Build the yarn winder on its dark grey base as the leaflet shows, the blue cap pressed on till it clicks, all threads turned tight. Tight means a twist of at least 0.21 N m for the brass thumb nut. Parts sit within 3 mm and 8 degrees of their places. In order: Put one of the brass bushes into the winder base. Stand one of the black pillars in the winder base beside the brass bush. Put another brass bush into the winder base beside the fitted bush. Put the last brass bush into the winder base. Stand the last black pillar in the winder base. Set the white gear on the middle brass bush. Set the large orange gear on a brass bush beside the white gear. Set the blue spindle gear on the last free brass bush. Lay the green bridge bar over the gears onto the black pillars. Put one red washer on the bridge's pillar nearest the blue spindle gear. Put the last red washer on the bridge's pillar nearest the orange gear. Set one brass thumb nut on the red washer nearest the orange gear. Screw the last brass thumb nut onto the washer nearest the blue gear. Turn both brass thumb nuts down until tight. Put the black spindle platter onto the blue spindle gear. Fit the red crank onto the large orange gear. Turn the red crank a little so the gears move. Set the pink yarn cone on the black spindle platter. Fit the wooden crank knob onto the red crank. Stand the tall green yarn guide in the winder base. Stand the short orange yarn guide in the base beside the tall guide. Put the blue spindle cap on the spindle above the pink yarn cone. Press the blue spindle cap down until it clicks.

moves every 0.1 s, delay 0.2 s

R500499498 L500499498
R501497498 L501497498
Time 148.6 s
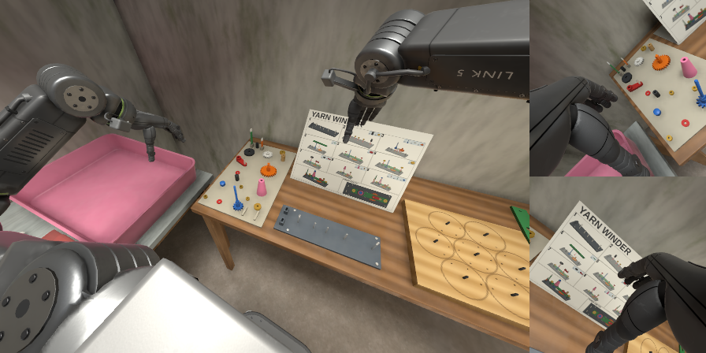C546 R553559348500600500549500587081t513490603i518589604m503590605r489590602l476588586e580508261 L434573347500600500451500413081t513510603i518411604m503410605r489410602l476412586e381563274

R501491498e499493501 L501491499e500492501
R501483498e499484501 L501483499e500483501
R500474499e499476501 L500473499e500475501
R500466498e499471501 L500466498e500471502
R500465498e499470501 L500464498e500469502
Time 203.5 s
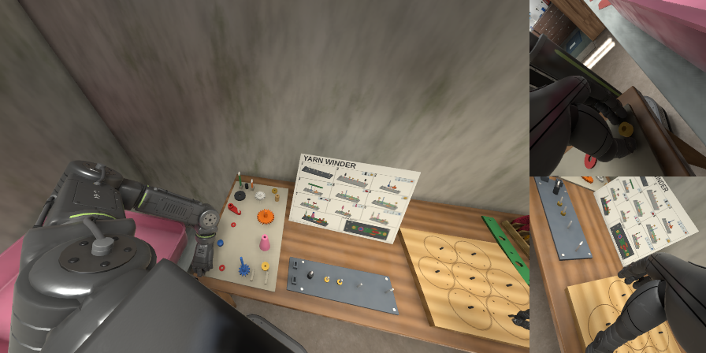C546 R643624249500600500457500590081t513490603i518589604m503590605r489590602l476588586e612570171 L445671305500600500516500599025t513480604i520442605m505443605r492466555l482467550e404573313

hold
Li501500500
hold
Lt500499500i500502500m500502500
Lt500496500i500505500m500505500
Li500506500m500505500
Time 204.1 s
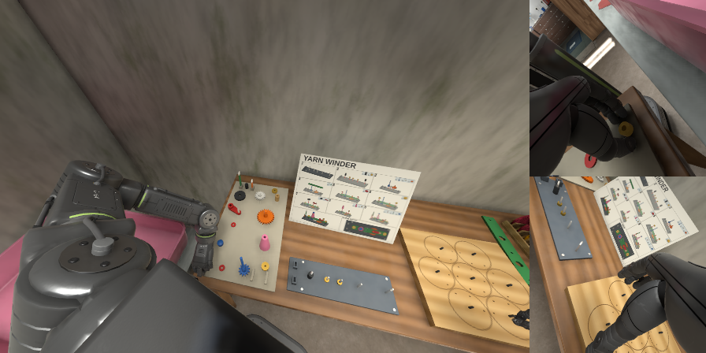C546 R643623249500600500457500590081t513490603i518589604m503590605r489590602l476588586e613570170 L445670305500600500516500599025t513479604i520442605m505442605r492466555l482467550e404573313

Lt500496500i500506500m500505500
Lt500497500i500506500m500505500
Lt500497500i500506500m500505500
Lt500496500i500507499m500505500
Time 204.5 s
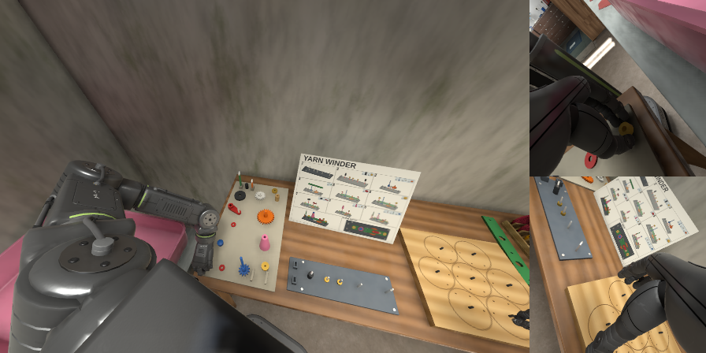C546 R643623249500600500457500590081t513490603i518589604m503590605r489590602l476588586e613570170 L445670304500600500516500599015t513475604i520447606m505448605r492466555l482467550e404573313

Lt500501500i499504499m500505500
Lt500498499m500501499
Lt501492497i499504498m500502498r500500499l500500499
Lt501485496i499506498m500503498r500500497l501500498
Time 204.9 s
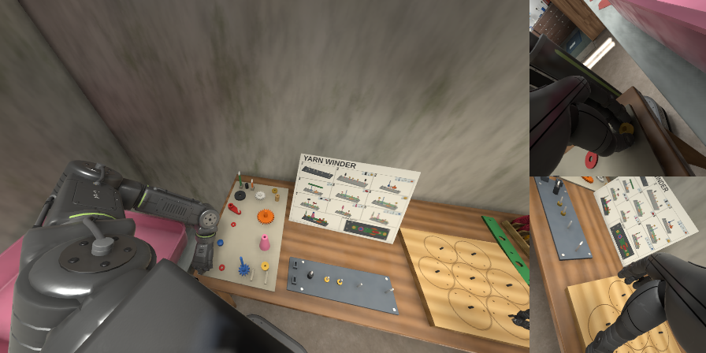C546 R643623249500600500457500590081t513490603i518589604m503590605r489590602l476588586e613570170 L445670305500600500516500599011t513476605i520452606m505453606r492466555l482467550e404573313

Lt501485496i499507498m500505498
Li498507498l501500498
L499500499m499506497r499500498l501500498
Lt502488496r499500498
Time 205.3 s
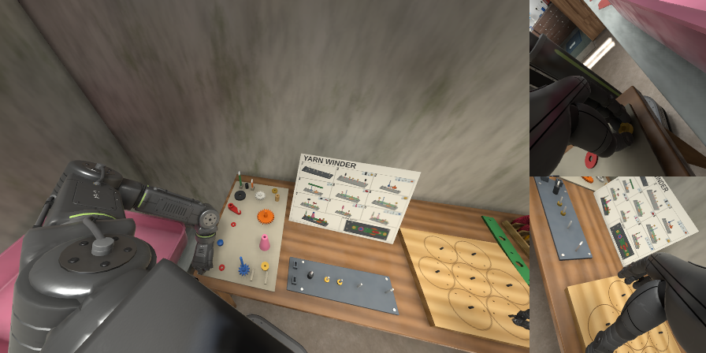C546 R643623249500600500457500590081t513490603i518589604m503590605r489590602l476588586e612570170 L445670305500600500516500599008t512473604i521452606m505452605r492466553l483467548e404573313

Li498508497r500500498l500500498
hold
Lr500500498l500500498
hold
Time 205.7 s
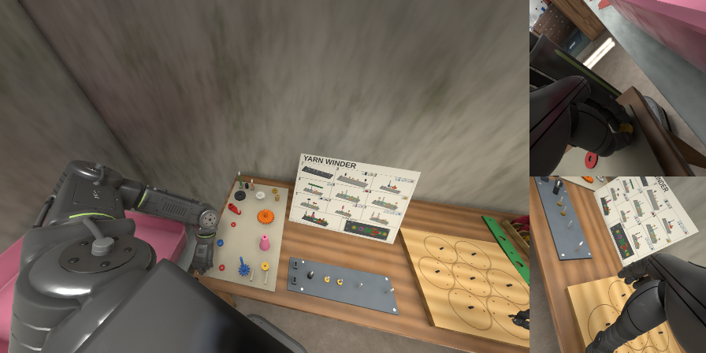C546 R643623249500600500457500590081t513490603i518589604m503590605r489590602l476588586e613570170 L445670304500600500516500599008t512473604i520452606m504452605r492466550l483467546e404573313

Lt502489497i499506498m500505498
Lt501495499i499503499m500502499
Lt500501500i500499500m500499500r500500501l500500501
Lt500501500
Lt500501500i500498500m500498500
